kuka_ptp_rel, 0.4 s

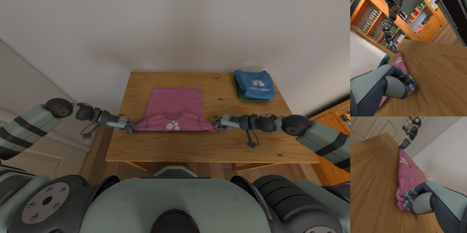R joints 127 90 39 132 34 -9 -111, 364 -219 26, 10 18 -98, 45 87 21, 0, tips 12 39 102, 19 49 106, 3 43 103, -11 41 103. L joints 65 80 108 118 55 -32 -136, 348 232 21, -2 -20 -98, 0 98 -20, 0, tips 12 -39 102, 18 -48 105, 4 -47 105, -10 -44 102. Torso joints 647. Base. Head 0 60. Camera 119 0 563, 50 0 -87, 0 -100 0

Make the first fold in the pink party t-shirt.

R: PTP_REL {A1 0.39, A2 0.99, A3 0.37, A4 -0.52, A5 1.21, A6 -0.90, A7 -0.72}
R: GRIP(30.7)
R: SET_thumb({thumb_x -1.7, thumb_y -31.6, thumb_z 7.3})
R: SET_index({index_x 0.3, index_y 23.9, index_z 3.9})
R: SET_middle({middle_x -0.2, middle_y 19.3, middle_z 2.8})
R: SET_ring({ring_x 0.0, ring_y 18.0, ring_z -0.1})
L: PTP_REL {A1 0.14, A2 0.44, A3 -0.24, A4 -0.65, A5 0.36, A6 -0.68, A7 -0.97}
L: GRIP(30.6)
L: SET_thumb({thumb_x -2.1, thumb_y 30.0, thumb_z 6.6})
L: SET_index({index_x 0.4, index_y -19.9, index_z 4.0})
L: SET_middle({middle_x -0.2, middle_y -15.2, middle_z 2.4})
L: SET_ring({ring_x 0.0, ring_y -15.6, ring_z -0.1})
